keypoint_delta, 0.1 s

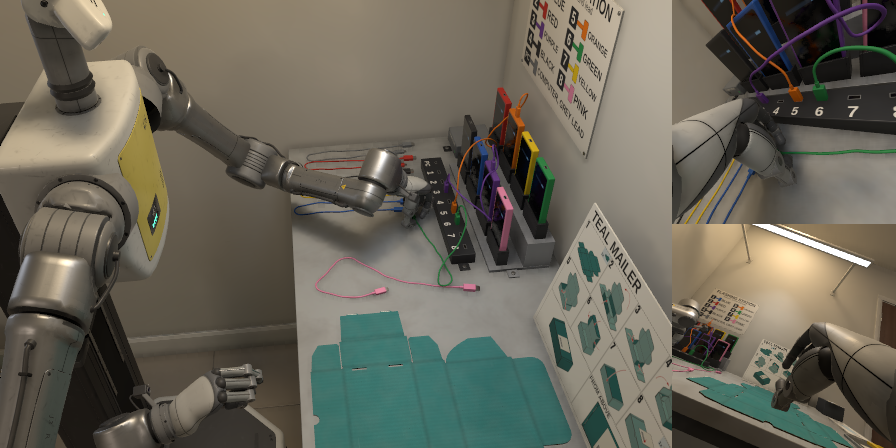R -173 927 662, 81 45 38, 47 -88 2, 9, tips 17 33 122, 18 68 124, 7 47 81, -11 44 71. L 154 1020 1195, 4 100 -4, -67 0 -74, 8, tips 17 -33 122, 18 -69 124, 7 -46 79, -11 -44 71. Base. Camera 1025, -3 65 76, 100 4 0

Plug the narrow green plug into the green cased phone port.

R500500500500500501500500501t500500500i500500500m500500500r500500500 L500497500502501504496501498t500499500i500502500m500500500r500500500 B500500500
